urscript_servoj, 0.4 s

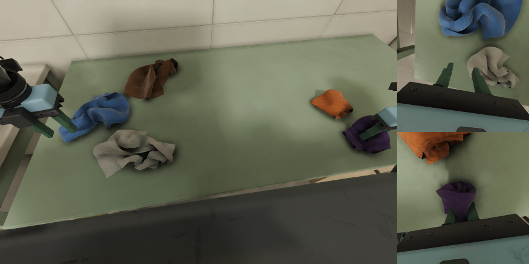R joints 119 93 -105 95 91 -75 1, 376 -592 827, 0 5 -100, 1 -100 -5, 17. L joints 111 62 -78 115 89 -97 59, 457 306 933, 0 0 -100, 11 -99 0, 45. Torso joints 391. Base. Head -8 58. Camera 188 -10 1279, 52 -7 -85, -14 -99 0
servoj([2.0705, 1.6209, -1.8394, 1.6656, 1.5928, -1.3149, 0.0240]) # right
rq_move(217) # right
servoj([1.9341, 1.0820, -1.3547, 2.0137, 1.5604, -1.6862, 1.0373]) # left
rq_move(151) # left
set_torso([0.391])
set_base([0.000, 0.000, 0.0000])
set_head([-0.1403, 1.0138])

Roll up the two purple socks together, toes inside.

servoj([2.0670, 1.6204, -1.8410, 1.6689, 1.5912, -1.3090, 0.0278]) # right
rq_move(193) # right
set_head([-0.1386, 1.0124])
